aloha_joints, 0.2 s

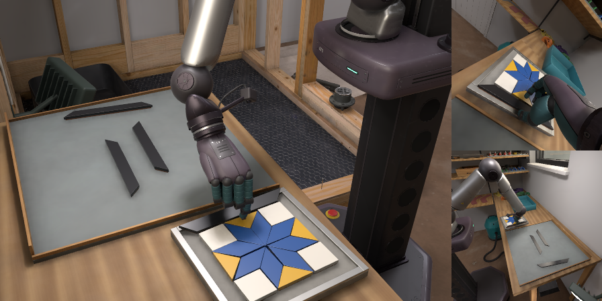R joints 6 57 22 96 46 37 -127, 486 222 43, -1 12 -99, -8 99 12, 17, tips 15 24 125, 15 69 126, 6 43 74, -10 41 65, -22 39 60. Torso joints 691. Base. Camera 794 858 650, -34 -75 -57, -91 41 0
[0.096, 0.998, 0.380, 1.669, 0.799, 0.646, -2.224, 0.18, 0.015, 0.024, 0.125, 0.015, 0.069, 0.126, 0.006, 0.043, 0.074, -0.010, 0.041, 0.065, -0.022, 0.039, 0.060, 0.691, 0.000, 0.000, 0.000]

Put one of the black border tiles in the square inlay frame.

[0.089, 1.001, 0.384, 1.667, 0.801, 0.638, -2.222, 0.17, 0.015, 0.024, 0.124, 0.015, 0.069, 0.126, 0.006, 0.043, 0.074, -0.010, 0.040, 0.066, -0.021, 0.039, 0.059, 0.691, 0.000, 0.000, 0.000]
